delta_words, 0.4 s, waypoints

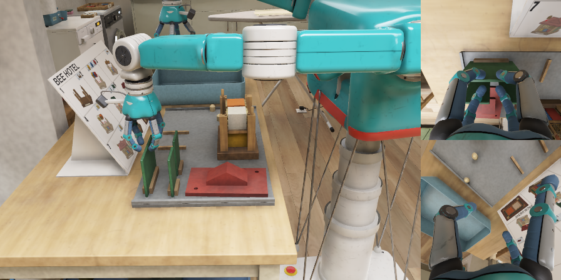R -122 271 1207, -1 100 0, -100 -1 3, 68, tips 0 -41 123, 94 0 111, 0 41 123, -96 0 108. L -166 398 789, -1 100 0, -68 0 73, 29, tips 0 22 123, 21 0 123, 0 -21 123, -21 0 123. Base. Camera 515, -2 45 89, 100 4 0

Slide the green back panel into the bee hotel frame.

R right 0 open 1t500500500i503500497m500500500r501500501 L right 1 down 8 away 1 close 2t500497500i498500500m500502500r503500500 B500500500
